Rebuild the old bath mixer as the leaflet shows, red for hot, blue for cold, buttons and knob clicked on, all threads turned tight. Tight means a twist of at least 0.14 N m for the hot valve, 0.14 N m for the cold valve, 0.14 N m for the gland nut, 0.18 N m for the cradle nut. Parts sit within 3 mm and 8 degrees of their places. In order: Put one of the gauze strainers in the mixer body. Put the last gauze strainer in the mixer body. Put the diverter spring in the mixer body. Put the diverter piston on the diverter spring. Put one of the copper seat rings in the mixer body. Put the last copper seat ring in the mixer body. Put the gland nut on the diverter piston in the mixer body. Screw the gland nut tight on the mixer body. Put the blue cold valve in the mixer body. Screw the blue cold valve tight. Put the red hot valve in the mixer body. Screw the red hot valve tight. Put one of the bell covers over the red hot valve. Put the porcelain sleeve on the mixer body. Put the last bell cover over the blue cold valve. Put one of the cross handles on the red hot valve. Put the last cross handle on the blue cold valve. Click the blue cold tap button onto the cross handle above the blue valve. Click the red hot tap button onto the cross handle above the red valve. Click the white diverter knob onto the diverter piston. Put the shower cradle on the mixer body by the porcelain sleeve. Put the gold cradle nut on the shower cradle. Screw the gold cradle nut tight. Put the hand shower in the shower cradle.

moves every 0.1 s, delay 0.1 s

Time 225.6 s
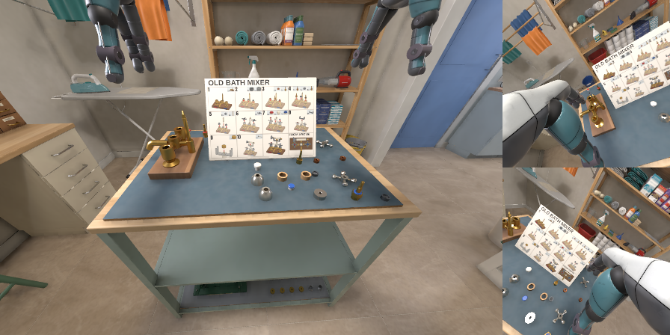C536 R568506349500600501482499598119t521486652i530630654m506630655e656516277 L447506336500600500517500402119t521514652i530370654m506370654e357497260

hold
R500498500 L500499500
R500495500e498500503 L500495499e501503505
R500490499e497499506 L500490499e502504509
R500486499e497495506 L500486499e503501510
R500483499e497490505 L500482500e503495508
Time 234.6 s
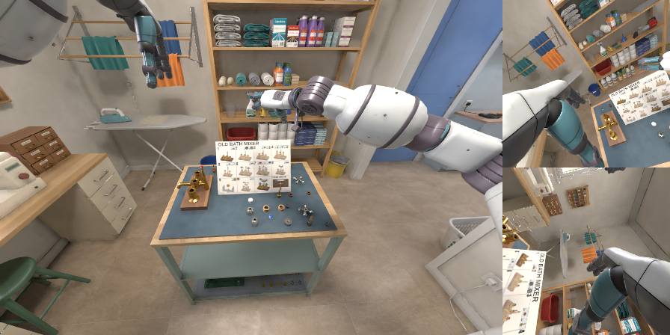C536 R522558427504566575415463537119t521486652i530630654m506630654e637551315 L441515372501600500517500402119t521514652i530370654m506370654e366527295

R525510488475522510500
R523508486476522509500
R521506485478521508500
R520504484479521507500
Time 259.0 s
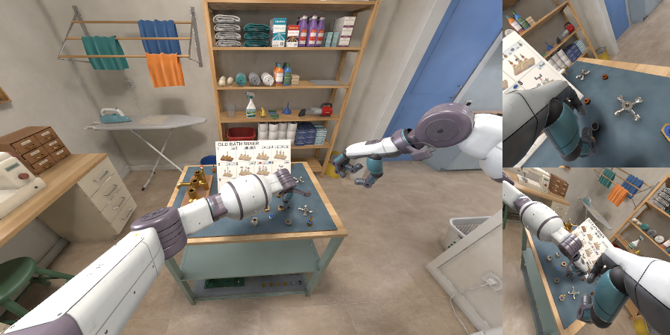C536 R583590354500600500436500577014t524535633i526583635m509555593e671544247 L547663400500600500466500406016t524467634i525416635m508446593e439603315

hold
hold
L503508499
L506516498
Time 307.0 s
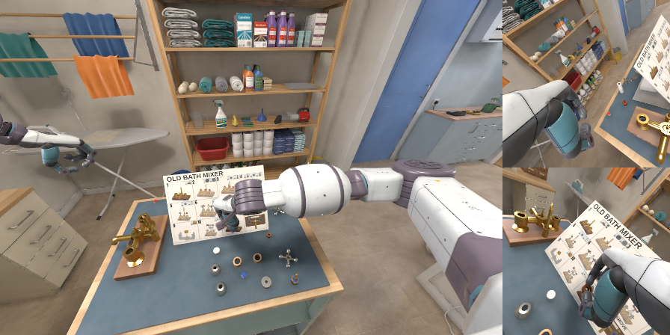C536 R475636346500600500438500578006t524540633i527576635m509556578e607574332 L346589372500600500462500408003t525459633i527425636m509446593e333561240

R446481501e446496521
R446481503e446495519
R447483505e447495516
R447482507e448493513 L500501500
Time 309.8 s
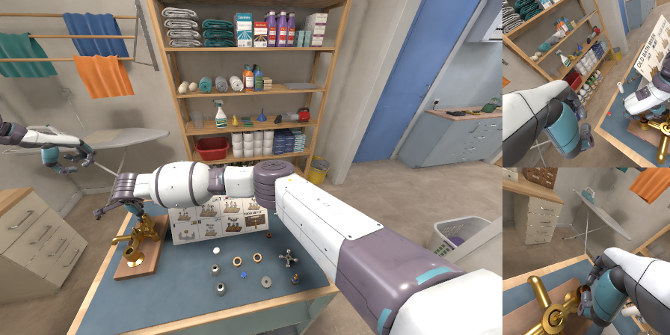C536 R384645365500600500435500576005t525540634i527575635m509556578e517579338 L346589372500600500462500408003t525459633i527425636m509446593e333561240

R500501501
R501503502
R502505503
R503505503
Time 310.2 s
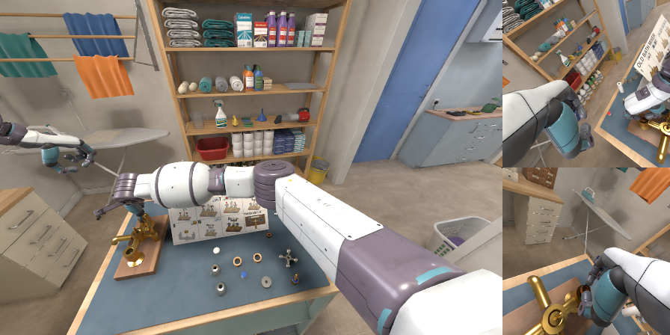C536 R384645365500600500435500576005t525540633i527575636m509556578e517579338 L346589372500600500462500408003t525459633i527425636m509446593e333561240

R503505503
R502505502
R501505501
R500504501
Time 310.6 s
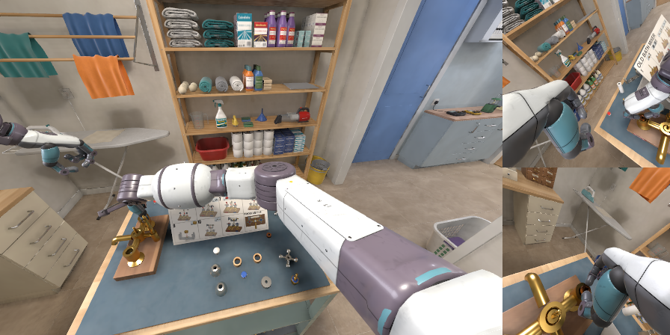C536 R385647366500600500435500576005t525540633i527575636m509556578e518581338 L346589372500600500462500408003t525459633i527425636m509446593e333561240

R500504500
R500504500
R500504500
hold
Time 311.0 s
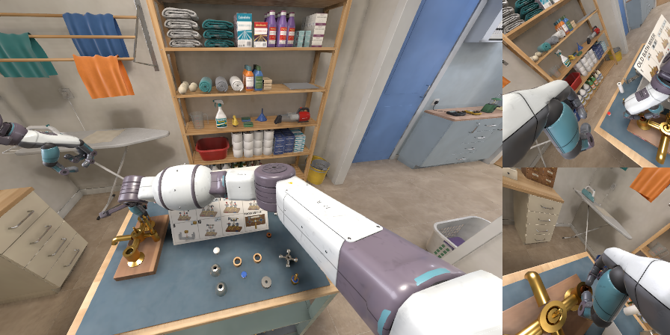C536 R385649366500600500435500576006t525540633i527575635m509556578e518581338 L346589372500600500462500408003t525459633i527425636m509446593e333561240

hold
hold
R500500501
R500498502
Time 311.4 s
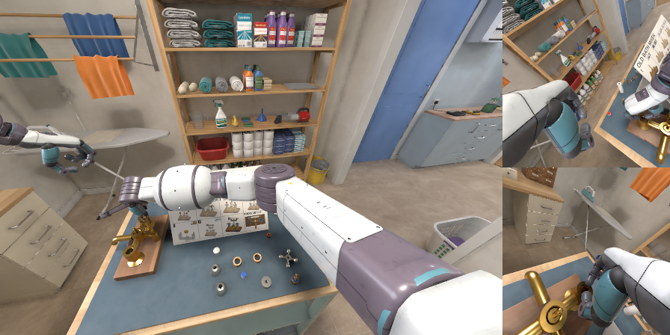C536 R385649366500600500435500576006t525539633i527574635m509556578e517582338 L346589372500600500462500408003t525459633i527425636m509446593e333561240

hold
R500500503
R500503502
R500506502
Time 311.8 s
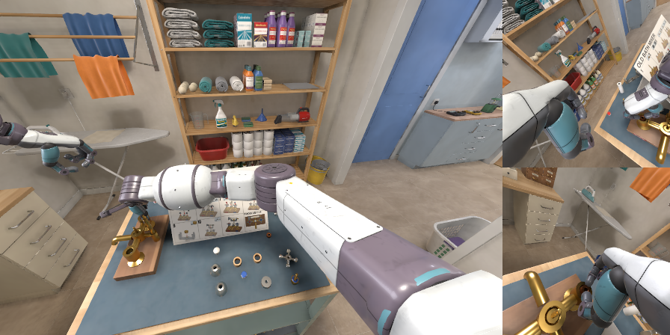C536 R385649366500600500435500576006t525539633i527574635m509556578e518582338 L346589372500600500462500408003t525459633i527425636m509446593e333561240

R500506501
hold
hold
R500503501
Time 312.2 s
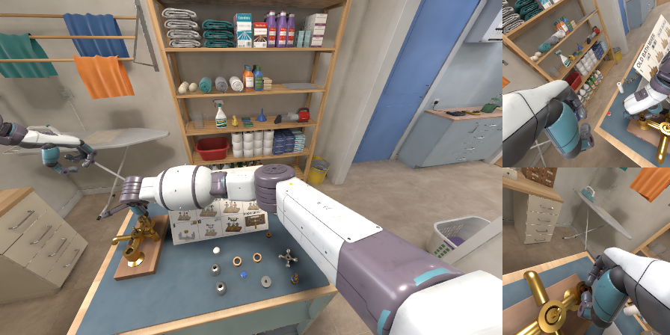C536 R385649367499600500435499576006t525538633i527574634m509556578e517582338 L346589373500600500462500408003t525459633i527425636m509446593e333561241

R500501500
hold
R500502499
R500504499
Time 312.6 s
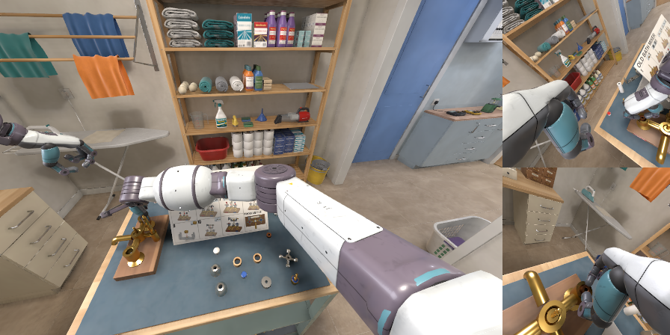C536 R385649366500600500435500576006t525539633i527574635m509556578e518582338 L346589372500600500462500408003t525459633i527425636m509446593e333561240

R500505499
hold
R500505500
hold
hold
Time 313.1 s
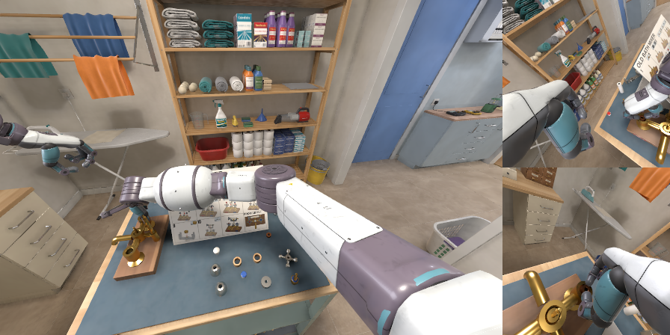C536 R385649367499600500435499576006t525539633i527574634m509556578e518582338 L346589373500600500462500408003t525459633i527425636m509446593e333561240

R500503500
R501501500
hold
R502502501
R502504501
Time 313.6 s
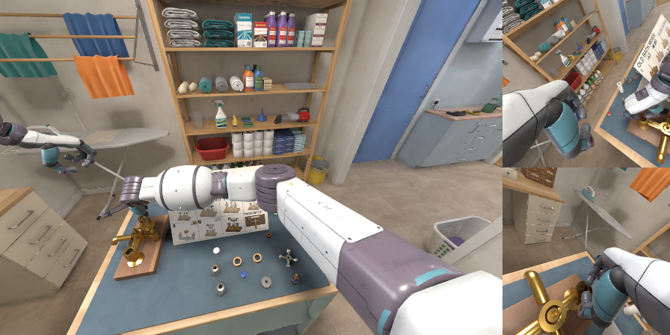C536 R385649366500600500435499576006t525539633i527574635m509556578e518582338 L346589372500600500462500408003t525459633i527425636m509446593e333561240

R501505500e499498500
R501505500
hold
hold
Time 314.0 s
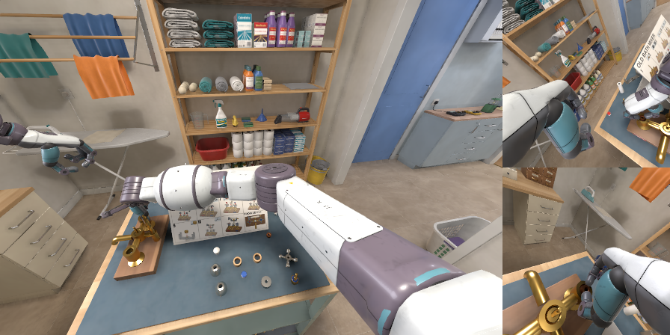C536 R385649367499600501435499576006t525539633i527574635m509556578e518582338 L346589373500600500462500408003t525459633i527425636m509446593e333561241

hold
hold
R501503501
R500502501
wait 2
R500504501
R500505501
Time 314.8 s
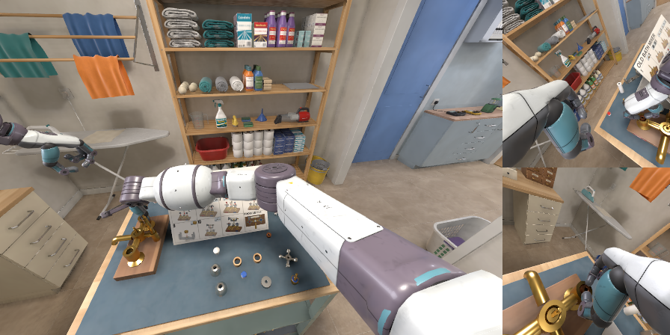C536 R385649367500600500435499576006t525539633i527574635m509556578e518581338 L346589373500600500462500408003t525459633i527425636m509446593e333561240

R500505501
hold
hold
hold
R500503501
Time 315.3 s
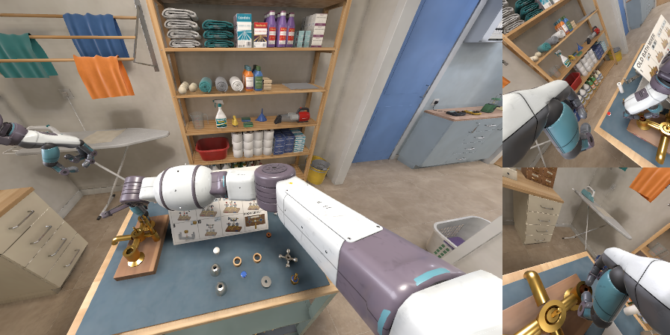C536 R385649367499600500435499576006t525539633i527574634m509556578e517582338 L346589373500600500462500408003t525459633i527425636m509446593e333561241

R501501500
hold
R501502500
R501504500
R501505500 L500500500
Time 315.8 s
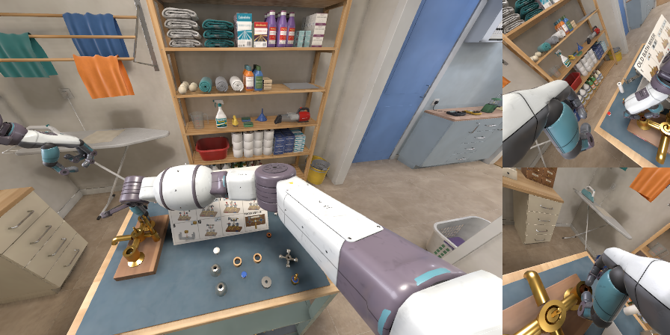C536 R385649366500600500435499576006t525539633i527574635m509556578e518581338 L346589372500600500462500408003t525459633i527425636m509446593e333561240

hold
R501505500
hold
hold
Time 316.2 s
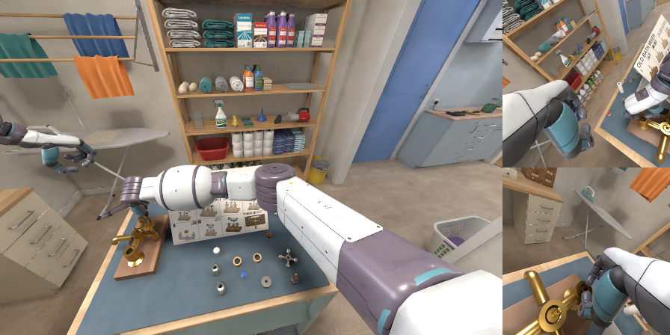C536 R385649367499600500435499576006t525539633i527574635m509556578e518582338 L346589373500600500462500408003t525459633i527425636m509446593e333561241

R501504500
R501503500
hold
hold
R500500500500500500500
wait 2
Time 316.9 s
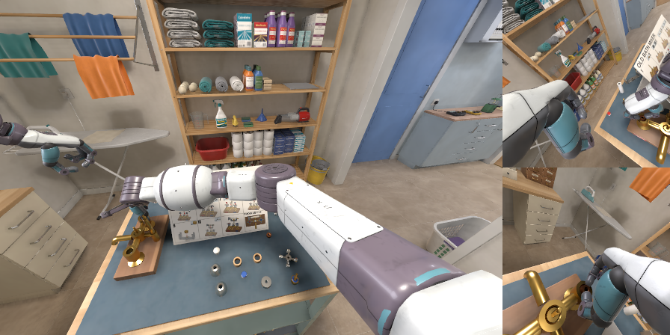C536 R385649366499600500435499576006t525539633i527574635m509556578e518582338 L346589373500600500462500408003t525459633i527425636m509446593e333561240

hold
R500502500t500504499i500498499
R500503500499499499500t500501500i500499500
R501504500499498499500t500499500i500501500
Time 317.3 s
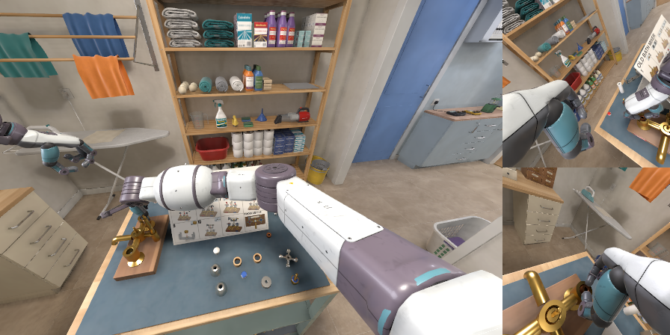C536 R385649366499600500435499576006t525539633i527574635m509556578e518582338 L346589373500600500462500408003t525459633i527425636m509446593e333561240

R501503500500498500500
R501503500t500498499i500502500
Rt500498500i500502501
Rt500495500i499506501
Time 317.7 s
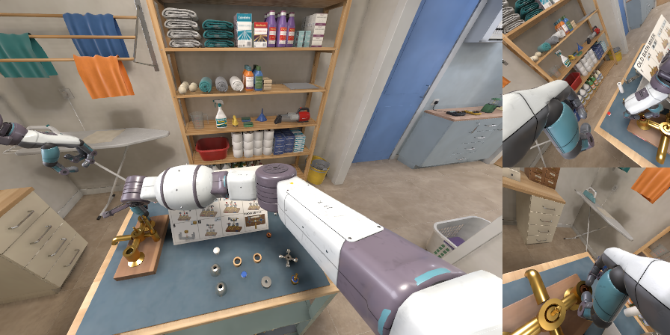C536 R385649367499600500433499574006t525539633i527575634m509556578e518582338 L346589373500600500462500408003t525459633i527425636m509446593e333561240

Rt500494501i499509501m500499506
Ri498510501m500497509
R500499501i498508502m500498509
R500490501499498499500t499497501i498508502m500500507
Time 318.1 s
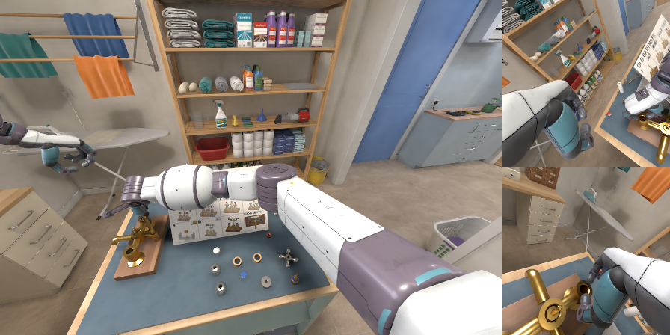C536 R385649367499600500433499574014t525533633i526581634m509555583e518582338 L346589373500600500462500408003t525459633i527425636m509446593e333561240

R500478501499497499500t500499500m500501506
R499463501500496499500t500501500i500499500e502478507
R499453500500495500500i501496499e503472508
R499446500500494500500e504470509
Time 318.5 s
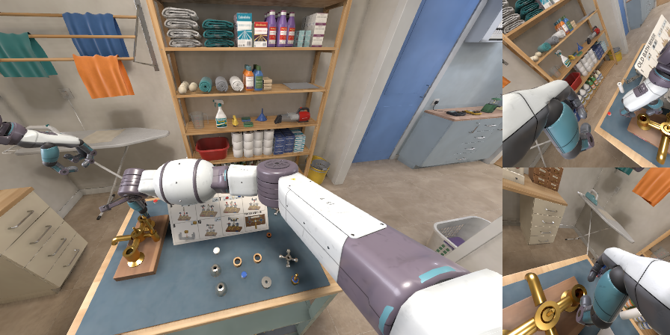C536 R385641366500600500430500572020t524531633i525588636m509554592e519577339 L346589372500600500462500408003t525459633i527425636m509446593e333561240

R503446499500492500500e508471509
R511452495499488499500i500499500m500500501
R523462492499485500500
R538482486499484500500
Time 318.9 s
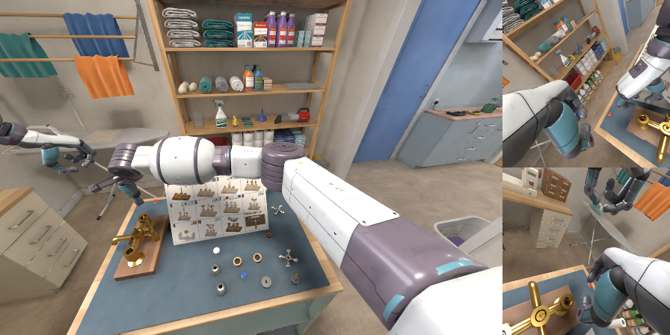C536 R387620366501600500422500563016t524533633i526584635m509555592e523566343 L346589372500600500462500408003t525459633i527425636m509446593e334561240

R549500481499485500500
R554511478499486500500e557508506
R553514478499487500500e557507503
R552517478499487500500e555508500
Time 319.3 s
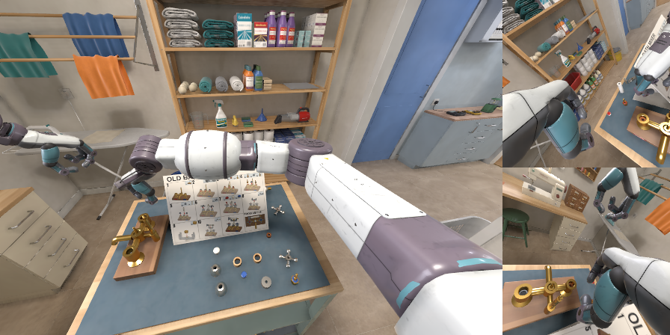C536 R404617358500600501411500545016t524533633i526584635m509555593e543566347 L346589372500600500462500408003t525459633i527425636m509446593e333561240

R552519479498487499500
R553520481498487499500
R554519483498487499500
R555520486499487499500e554506490
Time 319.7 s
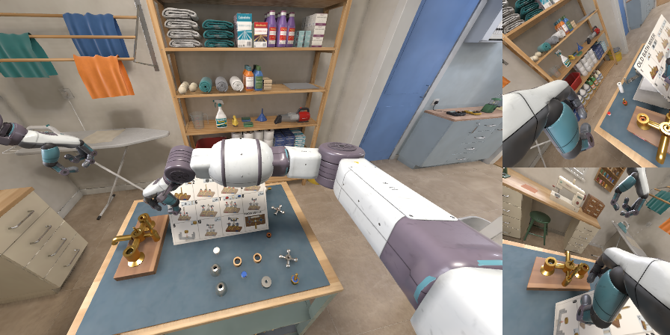C536 R422623351500600501405500531016t524533633i526584635m509555593e565570346 L346590373500600500462500408003t525459633i527425636m509446593e333561240

R555520489499487500500e553503489
R556520493499487500500
R556522496498487499500
R556520500499487499500
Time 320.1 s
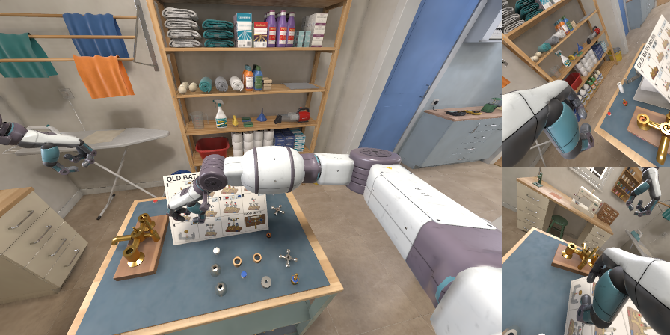C536 R444630346500600501401500513016t524533633i526584635m509555593e587572341 L346589373500600500462500408003t525459633i527425636m509446593e333561240

R556520503499487499500
R556520506499487499500
R555520510499487499500e540500480
R554520513499487499500e536500480
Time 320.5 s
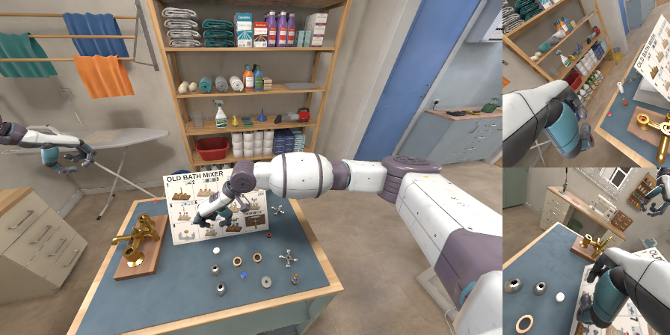C536 R469639346500600501400500492016t524533633i526584635m509555593e606573333 L346589372500600500462500408003t525459633i527425636m509446593e333561240

R554520515499488499500e532501480
R554521517499488499500e529503480
R554521518499488499500e525504481
R553521518499488499500e522504483
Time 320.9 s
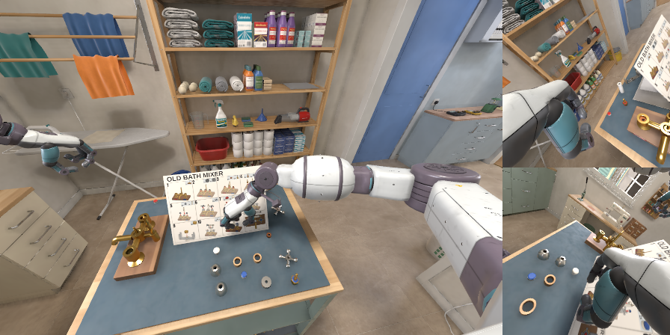C536 R491646351500600501403500475016t524533633i526584635m509555593e620573324 L346589373500600500462500408003t525459633i527425636m509446593e333561240

R551521517499488499500e518504485
R547523515499489499500e514504487
R539522513500491499500e510504490
R527523509500494499500e504506494
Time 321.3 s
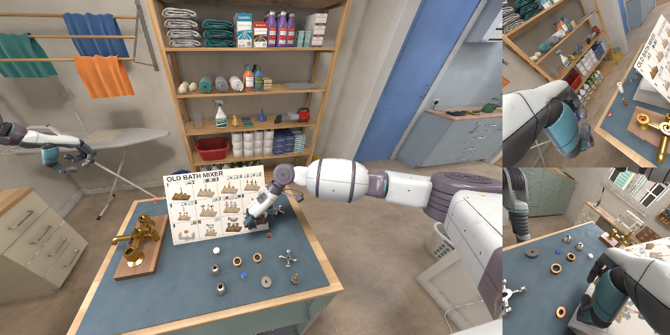C536 R511654358500600500409500459016t524533633i526584635m509555593e628575318 L346589373500600500462500408003t525459633i527425636m509446593e333561240

R516522504e501507498
R506516502500499499500
R502509501
hold
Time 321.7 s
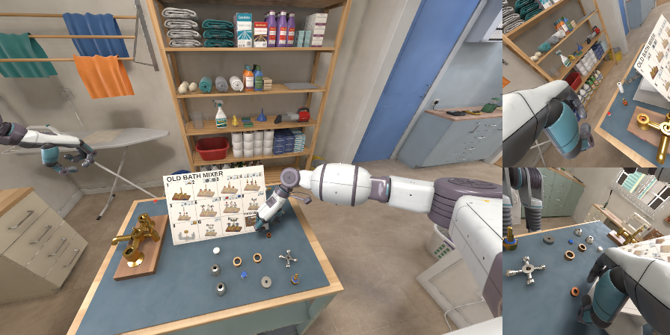C536 R519662360500600500411500454016t524533633i526584635m509555593e629578316 L346589372500600500462500408003t525459633i527425636m509446593e333561240

R500501500500500500500
hold
hold
R500503496
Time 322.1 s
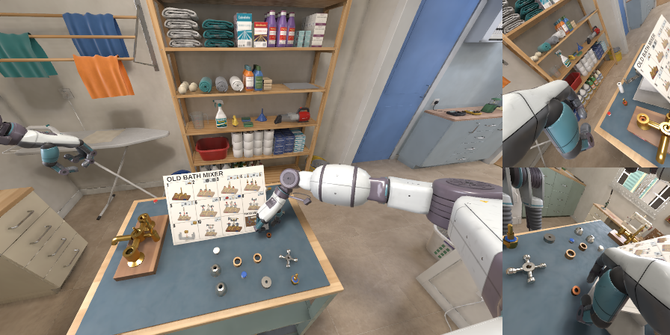C536 R519663360500600500411500454016t524533633i526584635m509555593e629578316 L346589372500600500462500408003t525459633i527425636m509446593e333561240

R500507492
R501516489
R501522491
R501522494
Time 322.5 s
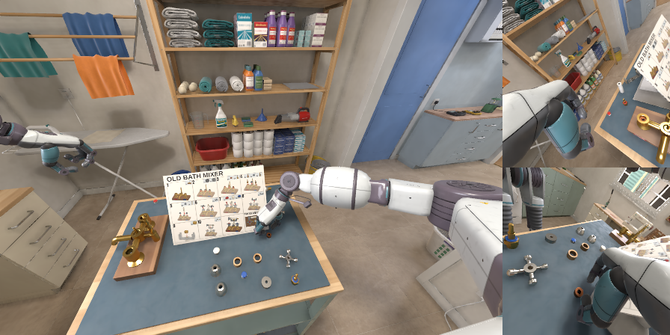C536 R519666358500600500411500454016t524533633i526584635m509555593e629579315 L346589372500600500462500408003t525459633i527425636m509446593e333561240

R500516498
R500510500
R500506500
hold
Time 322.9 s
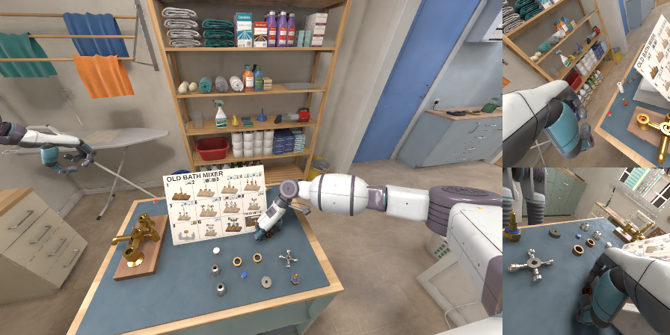C536 R519673356500600499411500454016t524533633i526583634m509555593e629582314 L346589372500600500462500408003t525459633i527425636m509446593e333561240

hold
hold
hold
Ri500501502
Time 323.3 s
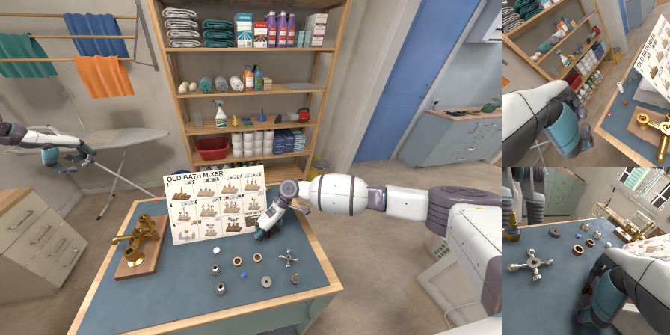C536 R519673356500600500411500454016t524533633i526583634m509555593e628583314 L346589372500600500462500408003t525459633i527425636m509446593e333561240

R500501500i500501501
R500498500t500502499i500499500m500500499
R500497500t500504499i500497500m500500496
R500497500t500505498i500495499m500499496
Rt500505499m500500496
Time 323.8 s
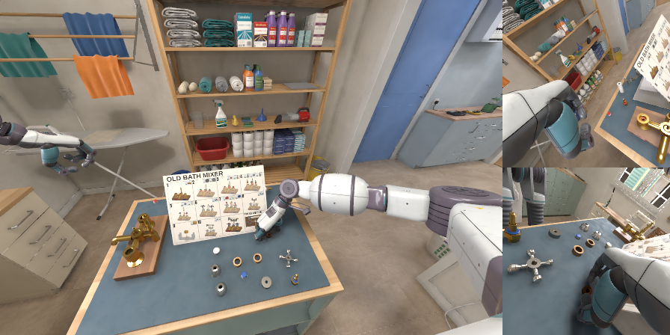C536 R519672356500600500411500454013t524535632i526581634m509555591e629582314 L346589372500600500462500408003t525459633i527425636m509446593e333561240

Rt500499501i500500501m500500503
Rt500501502i500498502
Rt500501501i500497501
Rt500503500i501495500
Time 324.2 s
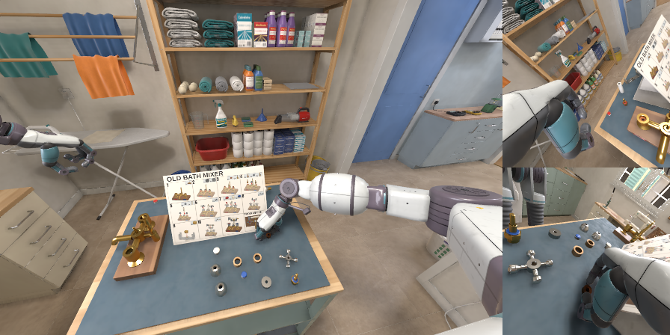C536 R519672356500600500411500454009t524537633i526579635m509554592e629582314 L346589372500600500462500408003t525459633i527425636m509446593e333561240

Rt500504500i501495500 L500500500
Rt500500499i500499500
R500499500t500502499i500498499m500500499
R500500500t500504498i500496498m500499496
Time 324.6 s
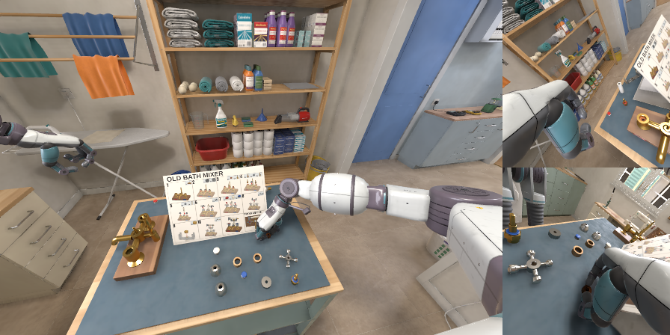C536 R519672356500600500411500454006t524538633i527576636m509554593e629582314 L346589372500600500462500408003t525459633i527425636m509446593e333561240

Ri501496497
Ri501497498m500500496
Rm500500496
R500498500i500497499m500500496
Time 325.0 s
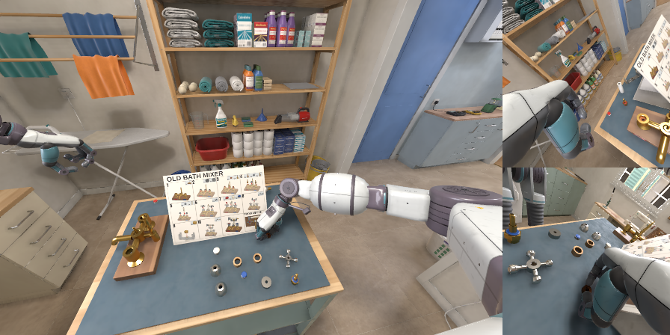C536 R519672356500600500411500454005t524539633i527575635m509554588e629582314 L346589372500600500462500408003t525459633i527425636m509446593e333561240

R500494500m500500497
R498487500
R493479499t501504499i501496499m500501498
R482475496
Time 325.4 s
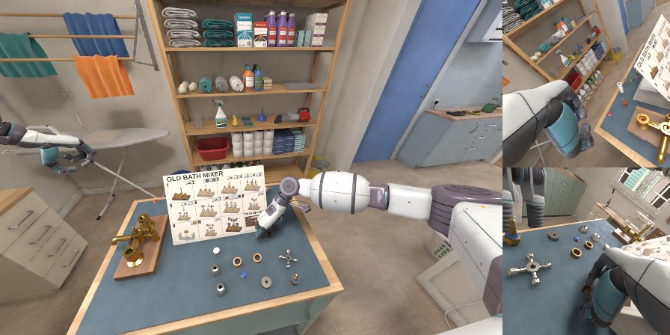C536 R519668356500600500411500454005t524539633i527575635m509554585e629581314 L346589372500600500462500408003t525459633i527425636m509446593e333561240

R467476492t501505498i501495498m500501497e486494514
R454480489e476498520
R446483488500499500500t501506498i501494498m500500497e469501523
R444487488e465503524
